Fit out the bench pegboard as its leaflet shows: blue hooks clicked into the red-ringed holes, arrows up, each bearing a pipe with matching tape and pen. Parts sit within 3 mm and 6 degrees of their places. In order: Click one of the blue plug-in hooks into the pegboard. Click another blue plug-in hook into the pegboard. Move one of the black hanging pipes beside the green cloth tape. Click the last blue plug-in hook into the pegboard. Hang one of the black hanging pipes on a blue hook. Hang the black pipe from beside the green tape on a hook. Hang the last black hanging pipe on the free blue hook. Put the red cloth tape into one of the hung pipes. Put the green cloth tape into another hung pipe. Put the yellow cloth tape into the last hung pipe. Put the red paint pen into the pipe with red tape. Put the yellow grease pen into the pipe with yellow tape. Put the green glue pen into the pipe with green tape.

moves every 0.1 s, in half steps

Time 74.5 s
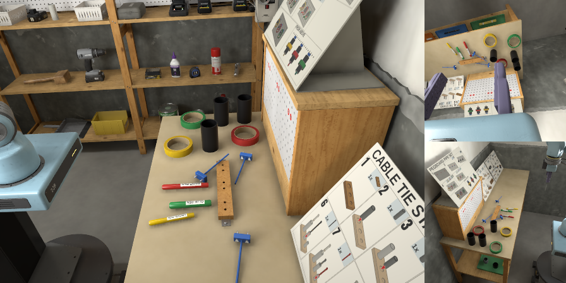C535 R407515493500600500499500600072e352507452

R500500500500500500460
R502504500502504500460
R507508496504510499460
R516518490508518498460
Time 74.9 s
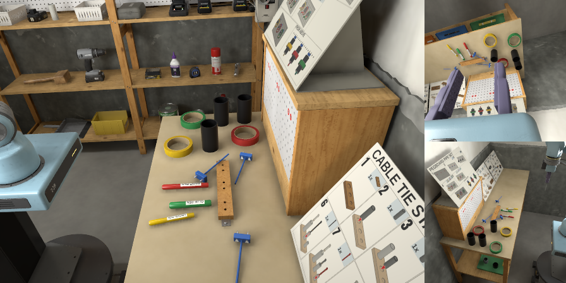C535 R408517492501600502504498600039e351507451

R529534483512524497470
R543552474514528497500
R554566467516532498500
R562576466516534500500
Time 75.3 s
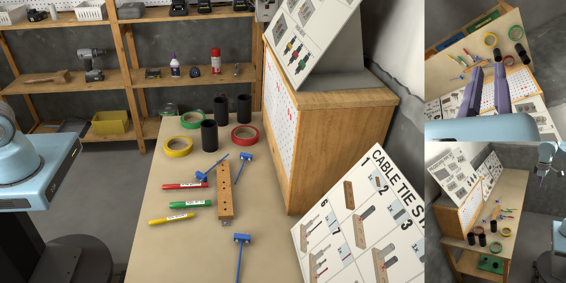C535 R418529487504599513526487596016e348506447

R567580461516536500500
R569582460516536500500
R567582461516534500500
R569584460517532502500
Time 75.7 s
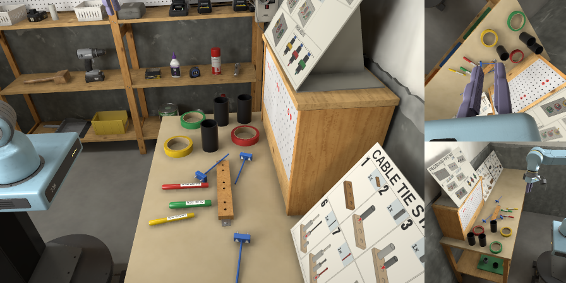C535 R433547479507597524550476583016e351506446

R571586460517532504500
R571586460517530504500
R571586460517530504500
R569586460518530506500
